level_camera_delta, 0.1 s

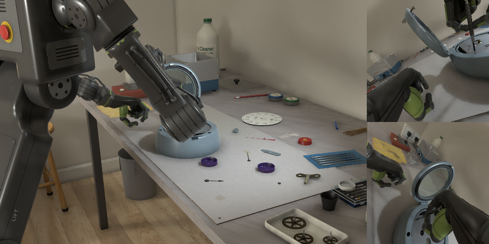R -71 433 1381, 9 99 8, 37 -11 92, 0, tips 17 35 106, 19 53 108, 6 45 62, -10 43 56, -22 42 50. L -172 528 1507, 37 93 -1, -79 31 -53, 3, tips 17 -34 107, 18 -60 107, 6 -43 74, -10 -40 66, -21 -39 59. Base. Camera 554, -1 33 94, 100 4 0

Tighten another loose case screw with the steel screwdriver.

R499500501500448502501t502512494i502488492m500500500r500500500l500500500 L501500500500500500501t500500500i500500500m500500499r500500500l500500500 B500500500
